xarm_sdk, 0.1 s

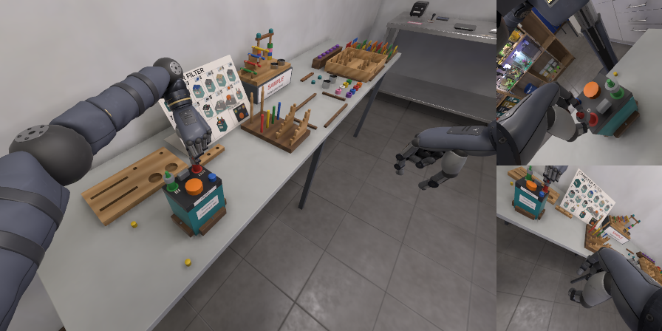R 385 -370 292, 0 0 -100, 85 52 1, 17, tips 15 24 124, 15 70 125, 7 43 74, -10 40 66, -22 39 60. L 584 99 203, 0 0 -100, 88 48 0, 12, tips 15 -28 124, 15 -64 125, 7 -45 63, -10 -43 56, -22 -42 51. Base. Head -6 46. Camera 131 -9 621, 69 -7 -72, -10 -99 0
right.set_servo_cartesian([384.8, -370.4, 291.7, 179.7, -0.1, 121.4])
right.set_gripper_position(154)
right.move_thumb(15.2, 24.2, 124.3)
right.move_index(15.1, 69.7, 125.1)
right.move_middle(6.6, 43.4, 74.5)
right.move_ring(-10.1, 39.9, 65.8)
right.move_little(-21.7, 38.8, 59.6)
left.set_servo_cartesian([583.9, 98.7, 202.6, 180.0, 0.0, 118.7])
left.set_gripper_position(105)
left.move_thumb(15.1, -27.7, 123.9)
left.move_index(15.4, -64.0, 125.2)
left.move_middle(6.9, -45.0, 62.8)
left.move_ring(-10.4, -42.5, 56.0)
left.move_little(-22.1, -41.9, 50.9)
base.move(0.0, 0.0, 0.0)
head.move(-5.7, 45.8)

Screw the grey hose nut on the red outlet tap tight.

right.set_servo_cartesian([384.7, -370.0, 291.9, 179.7, -0.1, 121.4])
right.set_gripper_position(155)
right.move_thumb(15.5, 25.0, 124.3)
right.move_index(15.0, 69.7, 125.0)
right.move_middle(6.5, 43.4, 73.7)
right.move_little(-21.5, 38.7, 59.6)
left.set_servo_cartesian([584.2, 99.9, 203.3, 179.9, 0.0, 118.8])
left.set_gripper_position(0)
left.move_thumb(15.6, -34.7, 122.4)
left.move_index(16.4, -57.0, 123.2)
left.move_middle(6.9, -45.1, 62.8)
left.move_ring(-10.6, -42.5, 55.6)
left.move_little(-21.6, -41.9, 50.7)
head.move(-5.9, 45.7)
